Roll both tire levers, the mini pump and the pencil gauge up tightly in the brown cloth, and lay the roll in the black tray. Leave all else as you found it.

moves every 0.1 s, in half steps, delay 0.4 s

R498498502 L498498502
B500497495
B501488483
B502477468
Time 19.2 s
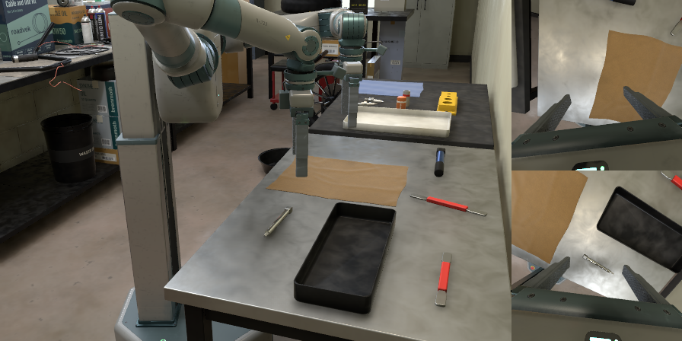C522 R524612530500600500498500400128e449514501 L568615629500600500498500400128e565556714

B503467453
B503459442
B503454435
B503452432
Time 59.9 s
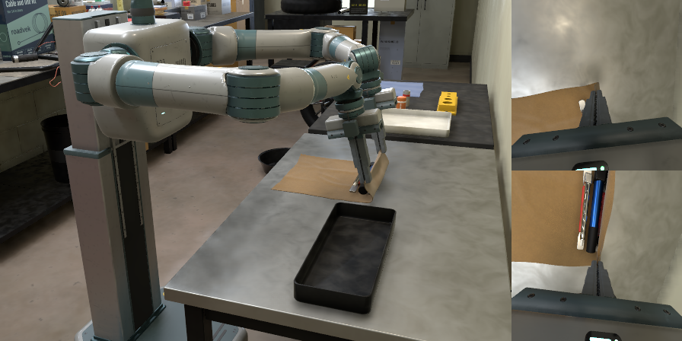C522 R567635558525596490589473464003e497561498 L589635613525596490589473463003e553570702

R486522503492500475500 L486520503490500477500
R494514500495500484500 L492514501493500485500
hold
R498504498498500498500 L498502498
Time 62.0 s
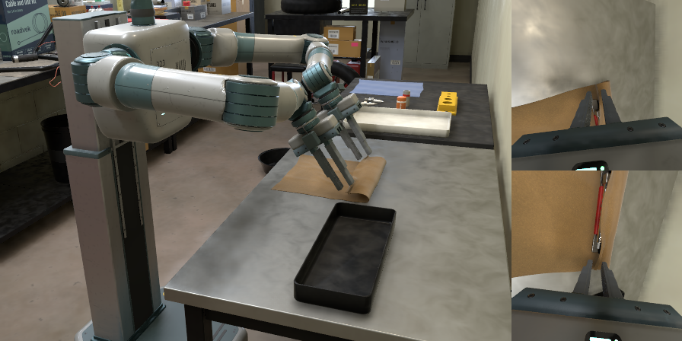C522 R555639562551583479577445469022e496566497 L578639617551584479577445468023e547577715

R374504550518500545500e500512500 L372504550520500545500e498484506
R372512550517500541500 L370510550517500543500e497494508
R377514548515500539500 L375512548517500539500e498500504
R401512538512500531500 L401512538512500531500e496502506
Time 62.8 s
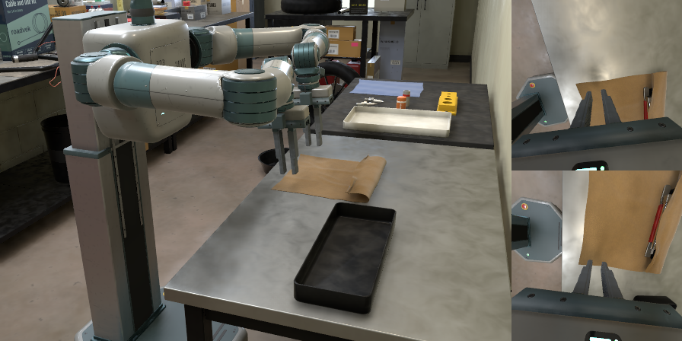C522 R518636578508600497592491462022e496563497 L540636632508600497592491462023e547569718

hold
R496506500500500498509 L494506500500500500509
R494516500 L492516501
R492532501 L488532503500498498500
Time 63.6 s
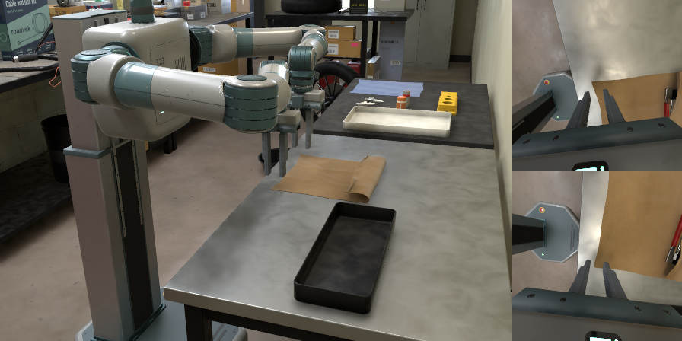C522 R511639580501600500593499462031e496566497 L533639635500600500592500462032e546570719

R498516500 L496514498
L498506498
hold
hold
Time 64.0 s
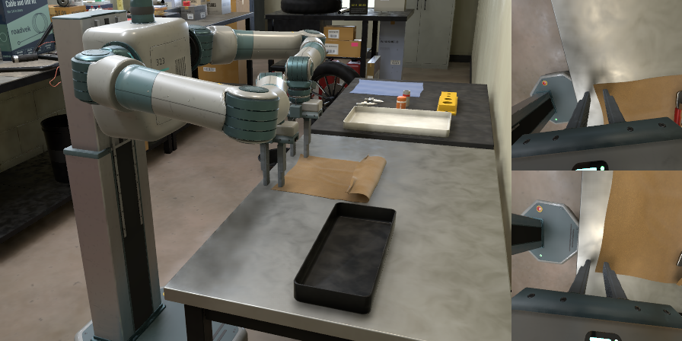C522 R510646581501600500593499462031e496572498 L532646636501600500593499462032e546574719

R498506500500500500469 L498506500500500502469
hold
hold
hold
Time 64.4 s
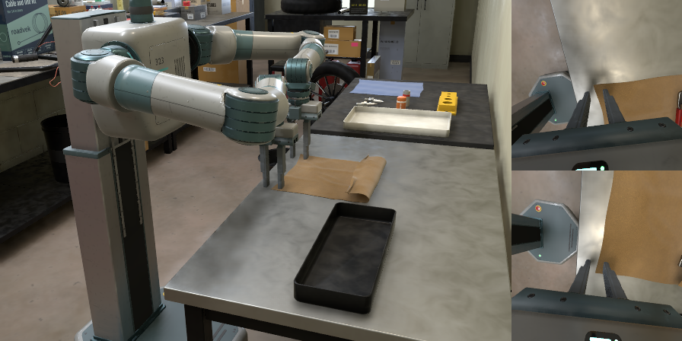C522 R510647581502600499593498462031e496573498 L532647636502600499593498462032e545575719

R496506498
hold
hold
hold
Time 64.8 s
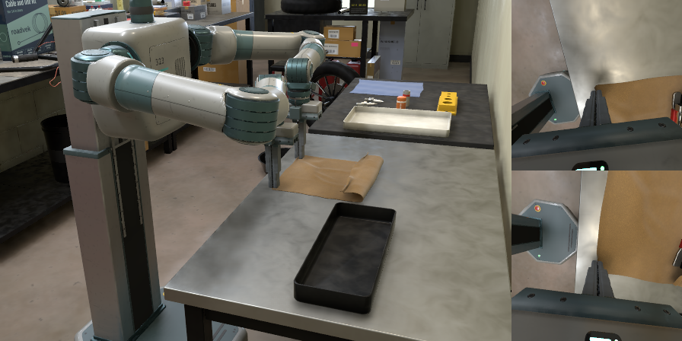C522 R510647581502600499592498462002e497573498 L532647635502600499593498462002e545575719

hold
R498496498 L498496500
R500482498 L500482500
R506458496502500502500 L508458497
R513436491502500502500 L513434493502500502500
R523418486502500504500 L525416488e511450487
R537408481500500504500 L539406481502500504500e514444479
R556402476500500506500e496464496 L556402476502500504500e516444473
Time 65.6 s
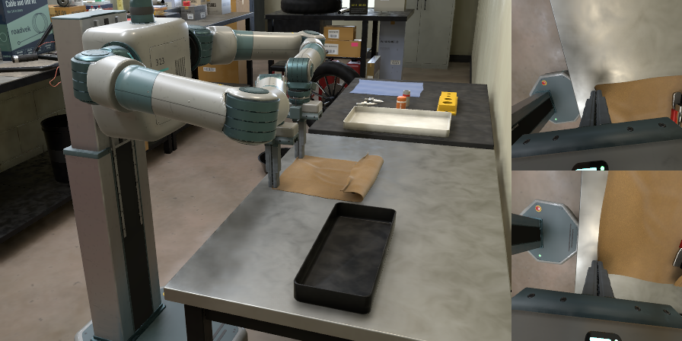C522 R511646581502600499593498462002e496572498 L532646636501600499593499462002e545575719

R570402470502500506500e494442496 L570402470502500506500
R585410463502500506500 L585408463502500506500
R599420458 L597418458502500504500
R609436455500500502500 L609434453
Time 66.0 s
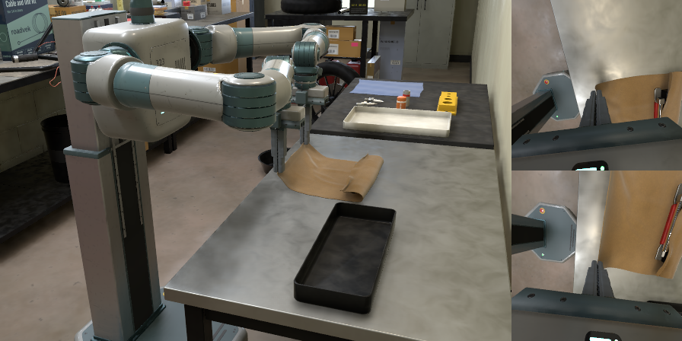C522 R515633579500600501593500462002e495564496 L537633634500600500593500462002e547567718

R617450451 L619450451502500500500
R624468448500500500500 L626468448
R626486446e523496538 L628486448e526490418
R626506446e528504546 L628506448e523496414
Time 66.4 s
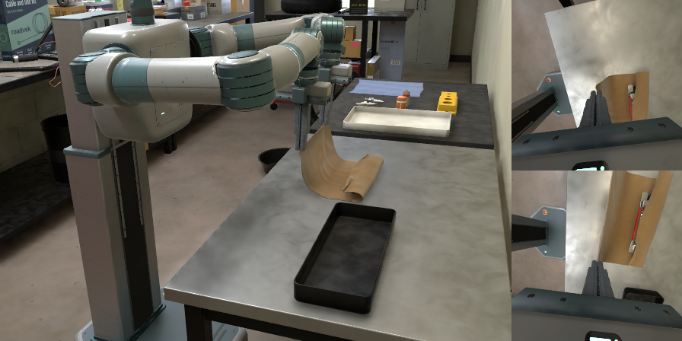C522 R530616573496600502592505462002e495554496 L552616628495600501593505462002e550558711

R624522448498500494500e532514554 L626522448500500494500
R617538451497500492500e532524556 L619540453499500492500
R607554454495500490500e530532556 L609554455497500490500
R593566459495500488500e528536552 L595566460497500488500
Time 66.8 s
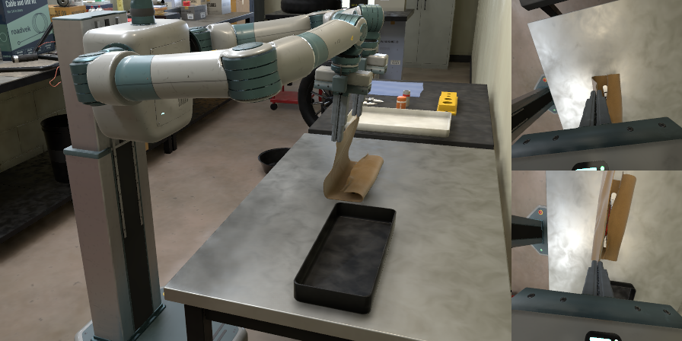C522 R552609564494600503592507462002e498552501 L575609618493600502592507462002e555556697

R580574466495500486500 L580574468497500486500
R562578473495500488500 L562582475497500486500
R547580480495500490500 L549580480497500488500
R531578486495500490500 L531578488497500490500
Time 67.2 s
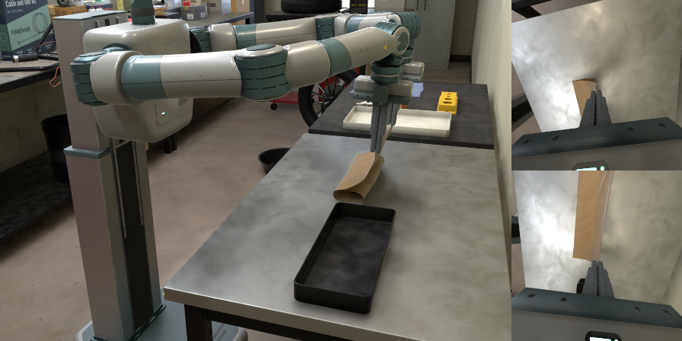C522 R574615555496600502593505462002e503554511 L597615609495600501593505462002e558557683

R519572490495500492500 L519572492497500492500
R510564495497500492500 L510566495497500492500
R504558498498500494500 L506558498
R502544498 L502544498500500496500
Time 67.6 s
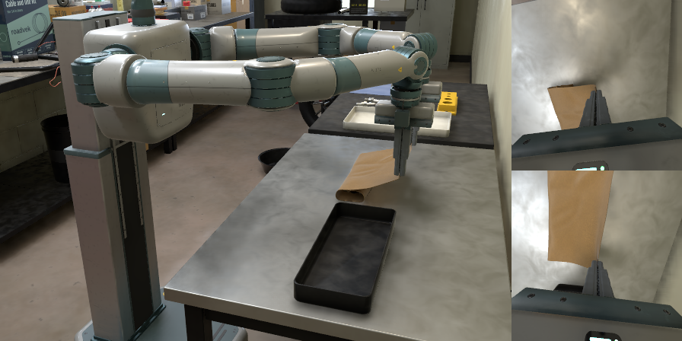C522 R587629550501600500593499462002e507562517 L610629604501600499593498462002e559564675

R500530498 L500530498
R500514498 L500514498500500498500
hold
R496500498
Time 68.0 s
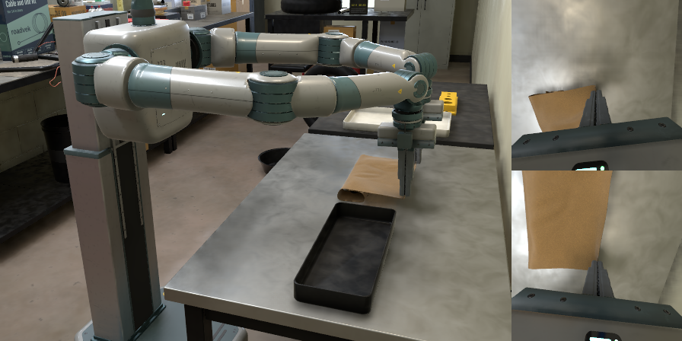C522 R590641548506600498592494462002e507569518 L613641603505600498593494463002e559571674

hold
hold
hold
hold
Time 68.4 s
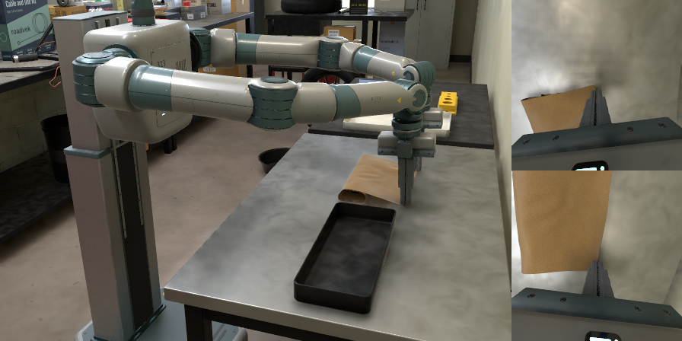C522 R591646548506600498592493462002e507572519 L613646603506600498593493463002e559573674

R496498500
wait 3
R496498500500500498520 L498498500500500498520
hold
hold
L496498498
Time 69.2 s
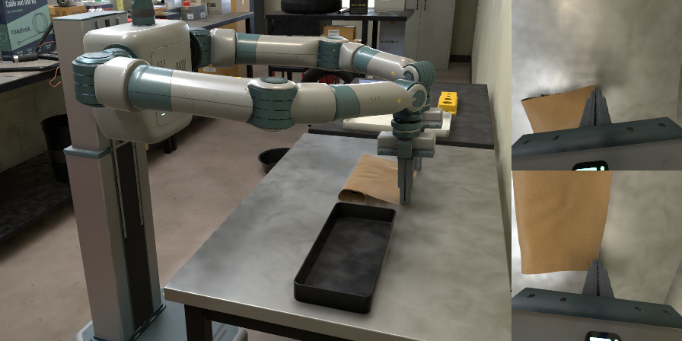C522 R591646548506600498592493462002e507572518 L613646603506600497593493463002e559573674

R498496498 L496496498
R498494498 L496494498
R496484500 L498484498
R496470500e507480510 L498468498
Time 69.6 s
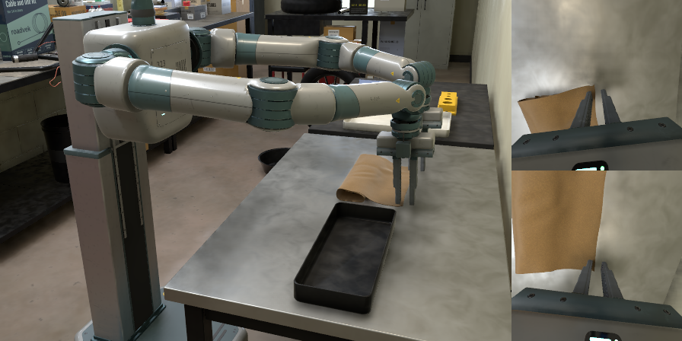C522 R591646548507600497592493462022e507572518 L613646603507600497592493463022e559573674

R490456501 L492454503500500502500
R480444504500500502500 L481444508
R459450511502500506500 L461450517502500504500
R437460519503500508500 L438462527505500508500
R416474525505500510500 L421474536505500510500
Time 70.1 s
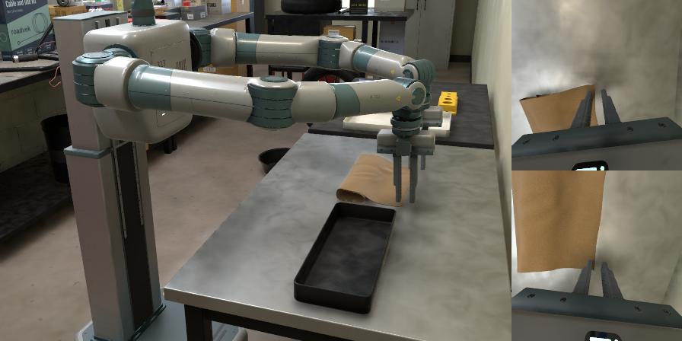C522 R591644548507600498592493462022e507570518 L613644603507600497592493463022e559572674

R406484529505500512500 L409482541505500512500
R412490527505500512500e483500463 L417488539505500512500
R431494521505500510500e490498477 L434492529503500510500
R455496514503500508500 L457496517
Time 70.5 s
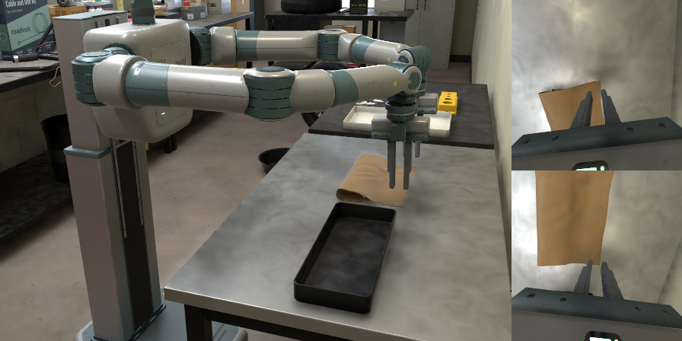C522 R585635550504600498592495462022e505565513 L608635606505600498593495463022e559568679

hold
hold
hold
hold
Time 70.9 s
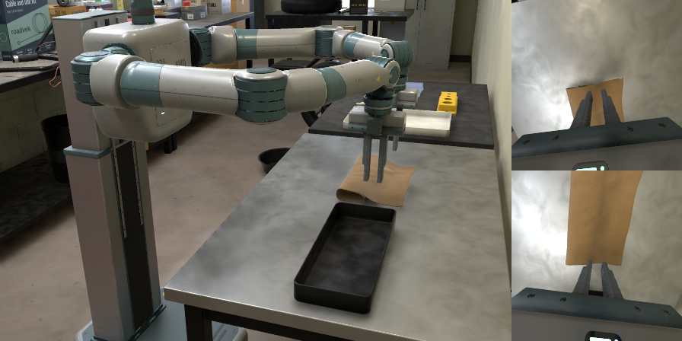C522 R570633555499600501593501462022e501564505 L593633612499600501593501463022e557567689

hold
R496500500500500500524 L496500498500500502524
R498504498 L496504498
R498512498 L498510500
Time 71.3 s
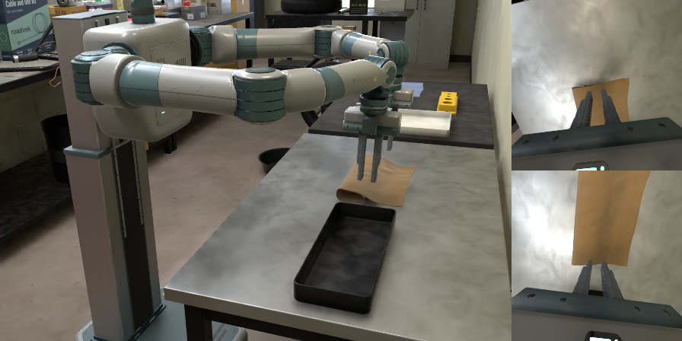C522 R568633556497600501593503462022e501564505 L591633613497600501593503463022e557567690

R498520498 L498518500
R496528500 L498528500
R498536500 L498536498
R498540500 L498540498
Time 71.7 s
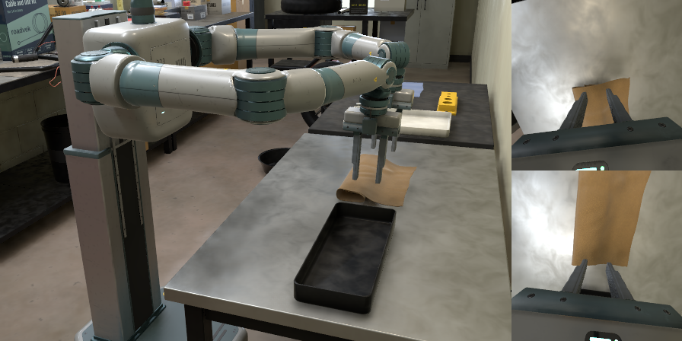C522 R568633556497600501593504462046e501564505 L591633613496600501593504463046e557567690

R498542498 L496542498
R496536498 L496536500
R498528498 L496528500
R498518498 L498518500
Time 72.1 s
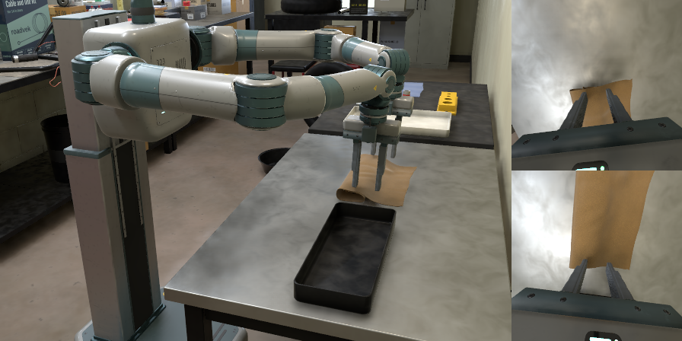C522 R568639556497600501593504462046e501567505 L591639613496600501593504463046e557569690

R498512500 L498510498
hold
L498504500
hold
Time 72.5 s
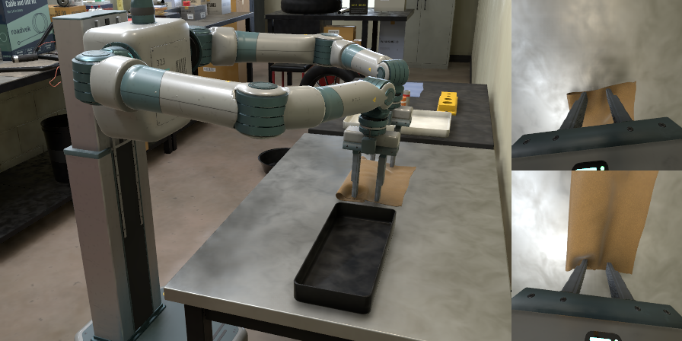C522 R568646556497600501593504462046e501572505 L591646614496600501593504463046e557573690

hold
R496504498500500500490 L498504500502500498490
R496502498500500500490 L498504500502500498490
R498502498500500500490 L498504500500500498490
R498504498500500500490 L498504500500500500490
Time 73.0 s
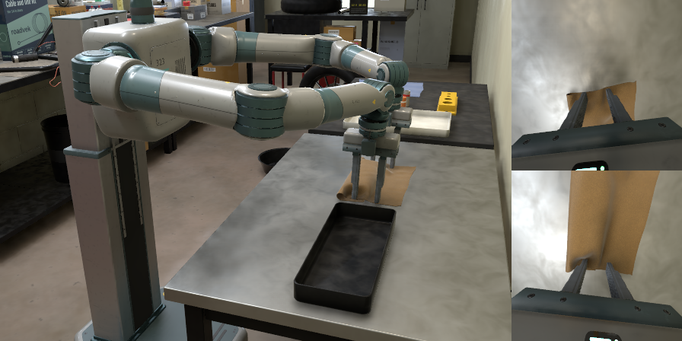C522 R568646556497600501593504462046e501572506 L591646613496600501593504463046e557574689

R498504498500500498490 L498504500500500500490
R498504498500500498490 L498504500500500500490
R498504498500500500490 L500504500500500498491
R498504498500500500492 L500504500500500498492
